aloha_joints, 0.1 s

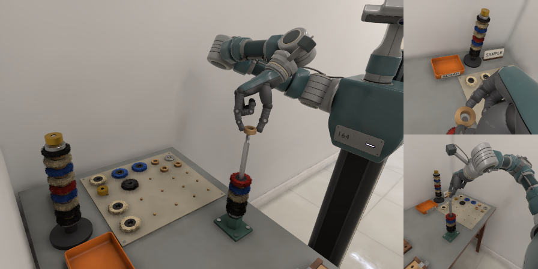R joints 114 52 -84 131 -106 98 -56, 470 -107 306, 27 33 -91, 76 -64 -1, 14, tips 16 25 125, 15 66 126, 6 43 68, -10 41 60, -21 41 55. Torso joints 590. Base. Camera 922 235 535, -60 -68 -43, -77 64 8
[1.993, 0.904, -1.460, 2.280, -1.848, 1.714, -0.982, 0.15, 0.016, 0.025, 0.125, 0.015, 0.066, 0.126, 0.006, 0.043, 0.068, -0.010, 0.041, 0.060, -0.021, 0.041, 0.055, 0.590, 0.000, 0.000, 0.000]

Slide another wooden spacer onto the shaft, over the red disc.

[1.989, 0.913, -1.462, 2.276, -1.854, 1.707, -0.993, 0.00, 0.016, 0.031, 0.124, 0.016, 0.061, 0.124, 0.006, 0.044, 0.067, -0.010, 0.041, 0.060, -0.021, 0.041, 0.054, 0.590, 0.000, 0.000, 0.000]
